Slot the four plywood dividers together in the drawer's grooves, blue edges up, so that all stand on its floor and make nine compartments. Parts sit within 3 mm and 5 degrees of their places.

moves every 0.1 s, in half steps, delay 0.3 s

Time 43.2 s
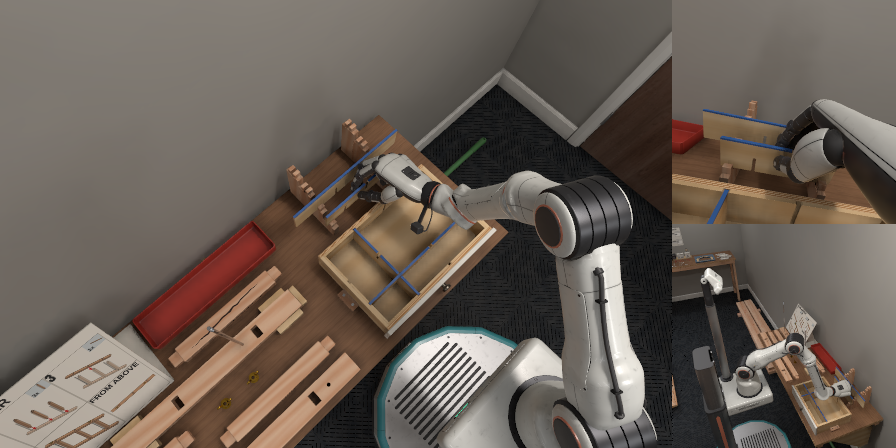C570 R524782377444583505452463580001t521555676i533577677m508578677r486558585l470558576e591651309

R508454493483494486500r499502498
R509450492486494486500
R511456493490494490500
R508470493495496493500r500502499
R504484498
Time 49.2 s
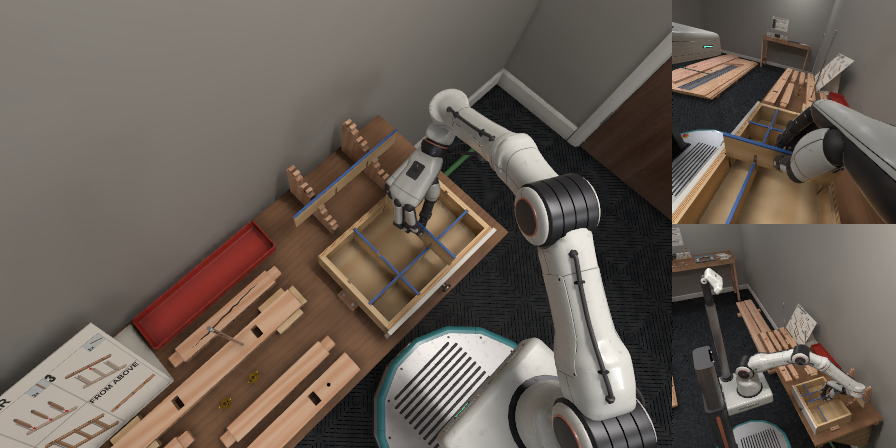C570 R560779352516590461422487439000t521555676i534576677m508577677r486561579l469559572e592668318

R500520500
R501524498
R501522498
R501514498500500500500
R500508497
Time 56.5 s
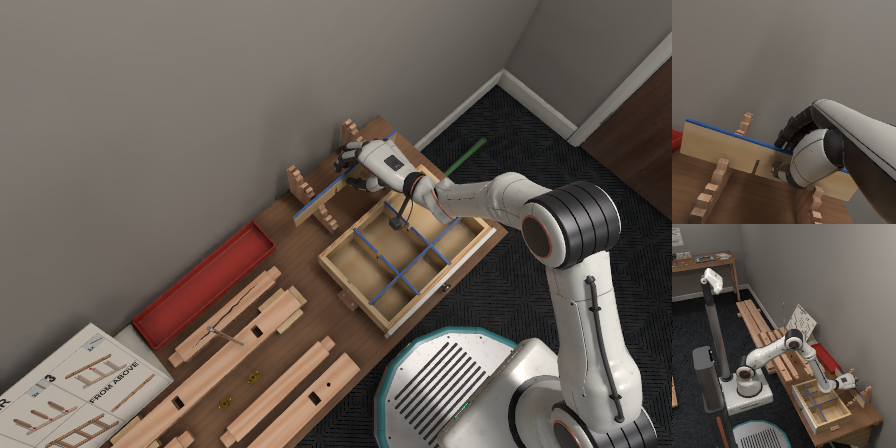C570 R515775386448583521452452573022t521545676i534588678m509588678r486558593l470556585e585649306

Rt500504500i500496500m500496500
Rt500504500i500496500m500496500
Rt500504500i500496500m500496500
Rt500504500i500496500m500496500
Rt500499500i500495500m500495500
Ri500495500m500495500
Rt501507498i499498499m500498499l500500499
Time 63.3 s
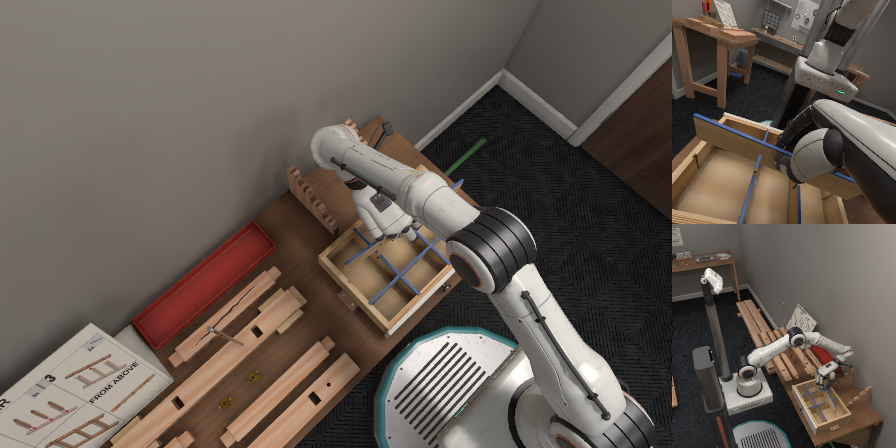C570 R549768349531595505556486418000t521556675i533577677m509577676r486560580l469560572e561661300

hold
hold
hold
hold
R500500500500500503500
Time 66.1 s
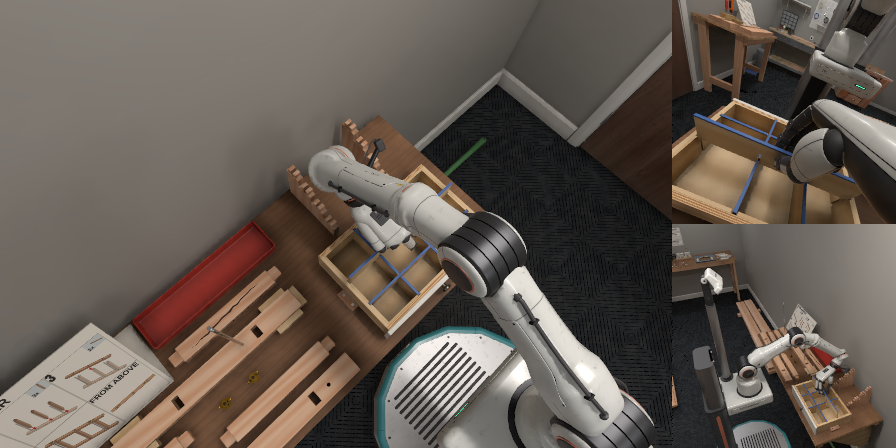C570 R548779348528595510564489424000t521556675i533577677m509577676r486560580l469560572e559663299

hold
R503498500
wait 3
R503510500
R503520500498500499500
R501524498
R500522500
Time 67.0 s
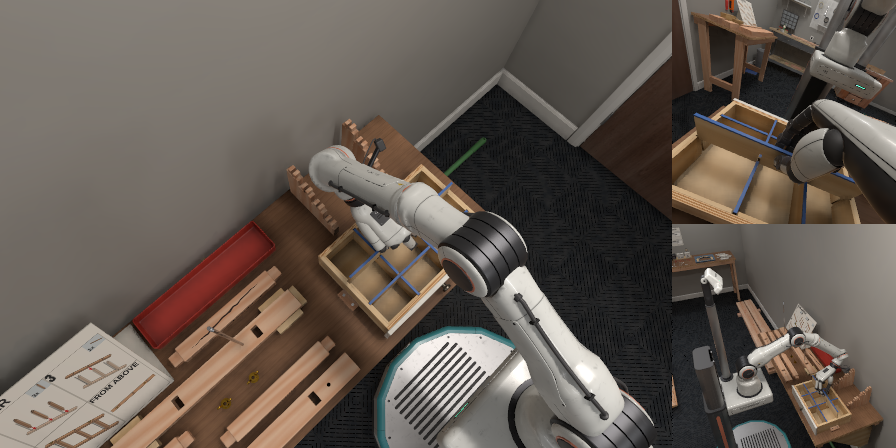C570 R548779349528596510564489424000t521556675i533577677m508577677r486560580l469560572e559663299

R501516498
R501508498
R501504498
R503504500
R503512500
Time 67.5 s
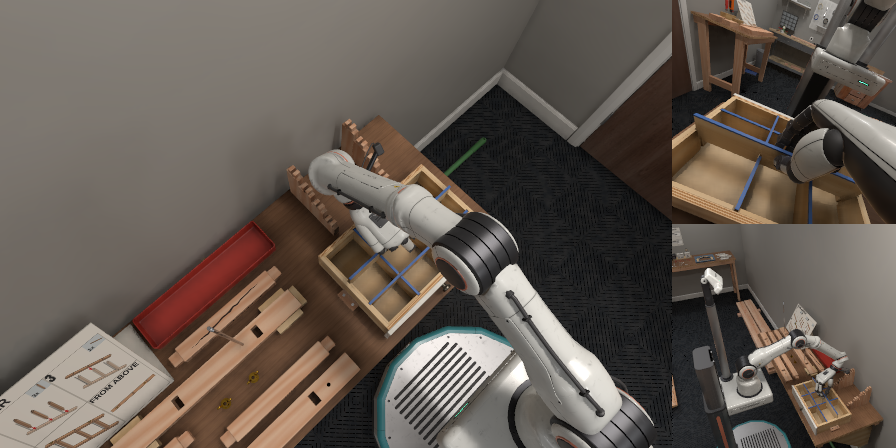C570 R548785349529595509564487424000t521556675i533577677m508577677r486560580l469560572e558668301

R501520498
R501524498
R501526498
R501522498
R501516498
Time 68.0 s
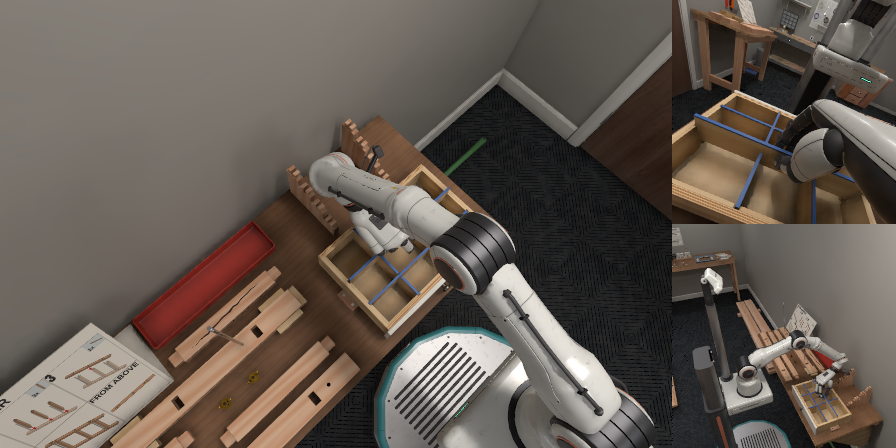C570 R549788349529595509564488424000t521556675i533577677m508577677r486560580l469560572e557670302

R501510498
R501506498
R501502498
hold
hold
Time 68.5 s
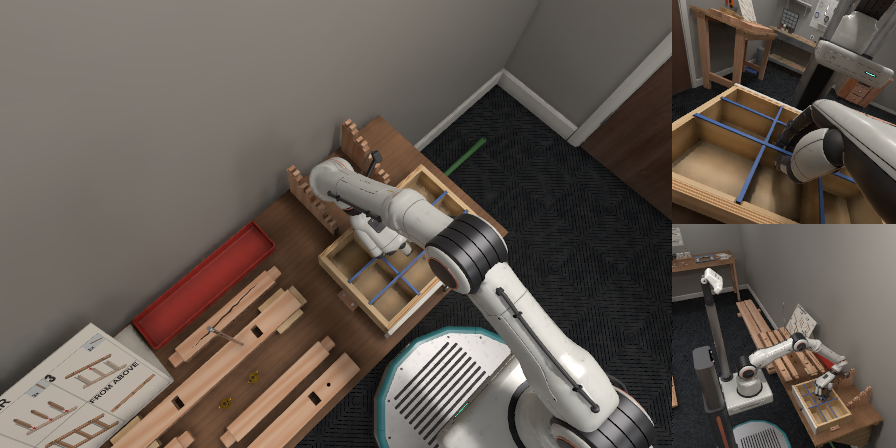C570 R548794349529595509564488424000t520556675i533578677m508578677r486560580l469560572e556674303

Rt500514495i499494498m500494497
R501500498t500499500i500499500m500499500
R502490497i500501500m500501500
R504478498t500499500i500502500m500502500
R505458497t500499500i500503500m500502500
R507442491t500498500i500503500m500503500
R512426482t501491499i500509500m500509500r500500504l501498504
R515420474t501485500i500515500m500514500r500498505l500498504
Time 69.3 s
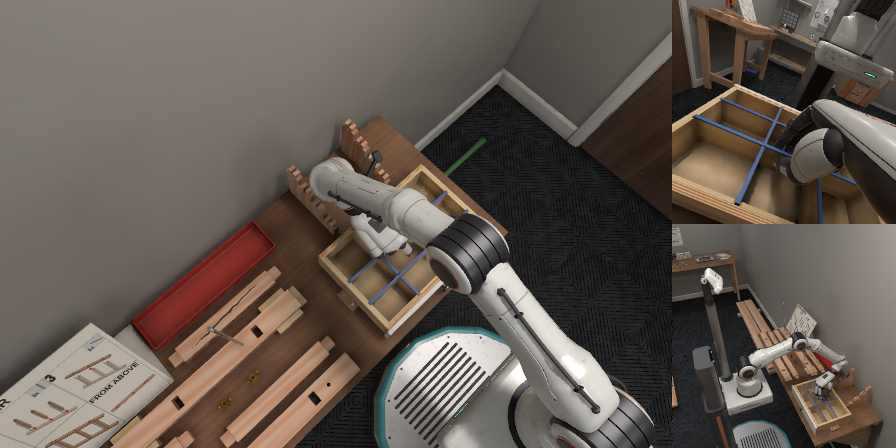C570 R548792349528595509564488424005t520553676i533579677m508579677r486560580l469560572e557672302

R520416468t501482501i500518501m500518501r500496506l501497508
R524418460t500487501m500513501r500498508l500499505
R524428460
R523438462i500502500r500501505l500500502
R520454468r500500503l501500502
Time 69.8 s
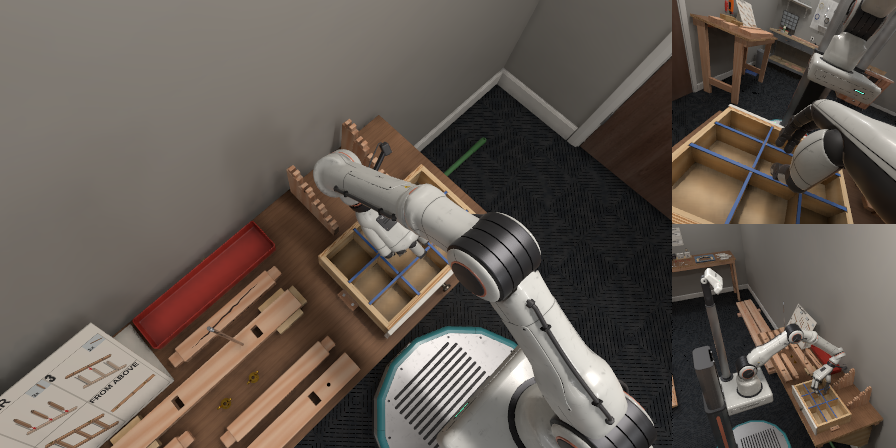C570 R552771342528596510565489425041t521535676i533598678m508598678r486557586l469556579e563650293

R517466475r500500503l501500502
R510480485l501500502
hold
Rl500499502
hold
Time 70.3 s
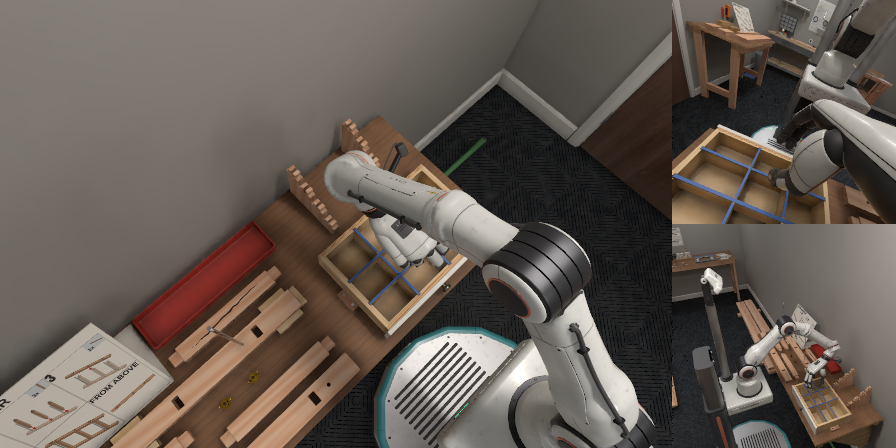C570 R557758334528596510565489425049t521531677i533602678m508602678r486557593l470556582e568640287

hold
hold
hold
hold
hold
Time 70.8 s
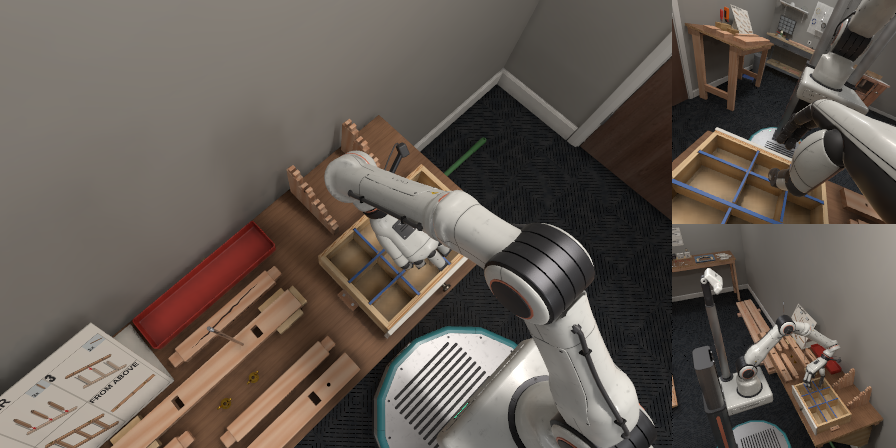C570 R557757333529595509564488424049t521531677i533602678m508602678r486557594l469555585e568640287

hold
hold
hold
hold
hold
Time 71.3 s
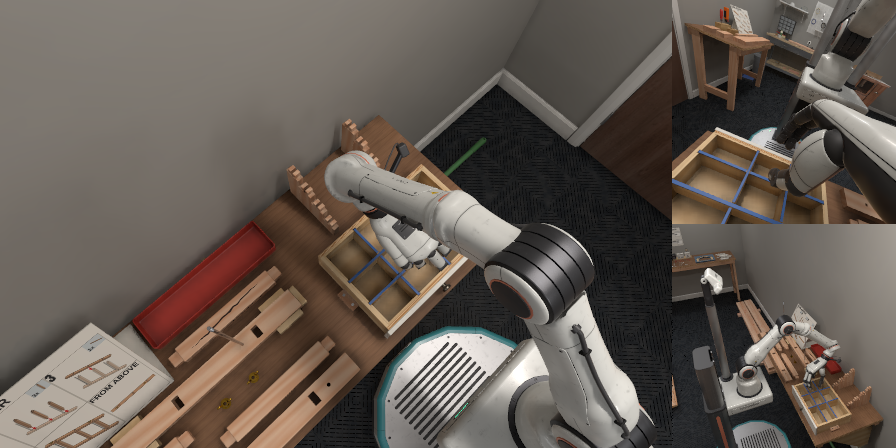C570 R557757333529595509564488424049t521531677i533602678m508602678r486557594l469555585e568640287

done
